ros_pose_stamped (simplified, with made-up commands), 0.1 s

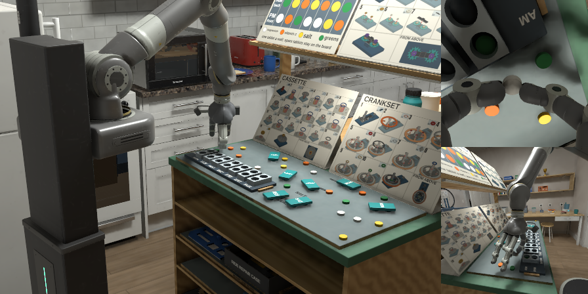R 652 181 57, 10 11 -99, 62 77 15, 14, tips 0 -22 158, 30 101 173, 0 15 160, -30 101 173. Base. Camera -692 -1242 702, 65 69 -32, 73 -69 0
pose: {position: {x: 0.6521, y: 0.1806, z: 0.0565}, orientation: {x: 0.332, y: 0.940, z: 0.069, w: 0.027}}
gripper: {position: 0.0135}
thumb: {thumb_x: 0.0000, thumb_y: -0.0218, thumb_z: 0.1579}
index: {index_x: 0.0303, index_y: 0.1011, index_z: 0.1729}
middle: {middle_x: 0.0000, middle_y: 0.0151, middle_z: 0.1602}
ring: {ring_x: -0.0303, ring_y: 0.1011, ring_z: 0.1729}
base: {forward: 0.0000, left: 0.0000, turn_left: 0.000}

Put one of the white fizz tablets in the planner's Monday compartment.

pose: {position: {x: 0.5930, y: 0.1877, z: 0.0558}, orientation: {x: 0.355, y: 0.932, z: 0.065, w: 0.023}}
gripper: {position: 0.0000}
thumb: {thumb_x: 0.0000, thumb_y: -0.0193, thumb_z: 0.1564}
index: {index_x: 0.0303, index_y: 0.0997, index_z: 0.1734}
middle: {middle_x: 0.0000, middle_y: 0.0107, middle_z: 0.1578}
ring: {ring_x: -0.0303, ring_y: 0.0997, ring_z: 0.1734}
